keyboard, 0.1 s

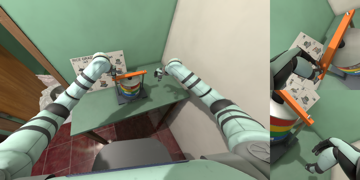R 171 485 486, -2 100 0, -31 -1 95, 35, tips 12 16 104, 18 64 105, 4 64 105. L -137 429 446, -1 100 0, -4 0 -100, 3, tips 16 -28 104, 13 -51 105, 6 -37 56. Base. Head -5 49. Camera 671, 0 79 61, 100 0 0

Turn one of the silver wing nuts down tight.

R> x1 L> e8 x3
